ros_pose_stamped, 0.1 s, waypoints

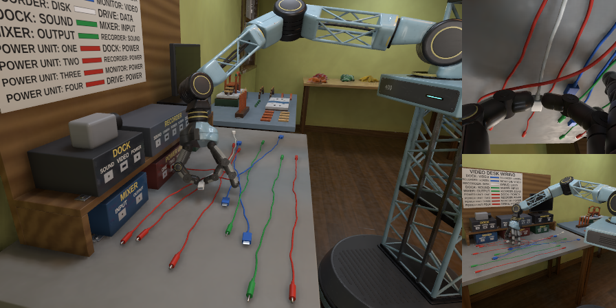R 829 129 45, -5 40 -91, -99 11 10, 9, tips 0 -19 158, 30 97 176, 0 13 161, -30 94 177. Camera 847 884 421, -12 -93 -35, -99 12 2
pose: {position: {x: 0.8292, y: 0.1294, z: 0.0455}, orientation: {x: -0.647, y: 0.734, z: 0.170, w: 0.117}}
gripper: {position: 0.0091}
thumb: {thumb_x: 0.0000, thumb_y: -0.0191, thumb_z: 0.1583}
index: {index_x: 0.0303, index_y: 0.0973, index_z: 0.1758}
middle: {middle_x: 0.0000, middle_y: 0.0133, middle_z: 0.1611}
ring: {ring_x: -0.0303, ring_y: 0.0937, ring_z: 0.1771}

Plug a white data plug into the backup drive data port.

pose: {position: {x: 0.8259, y: 0.1300, z: 0.0542}, orientation: {x: -0.645, y: 0.736, z: 0.170, w: 0.119}}
gripper: {position: 0.0000}
thumb: {thumb_x: 0.0000, thumb_y: -0.0080, thumb_z: 0.1521}
index: {index_x: 0.0303, index_y: 0.0969, index_z: 0.1760}
middle: {middle_x: 0.0000, middle_y: -0.0037, middle_z: 0.1510}
ring: {ring_x: -0.0303, ring_y: 0.0935, ring_z: 0.1771}
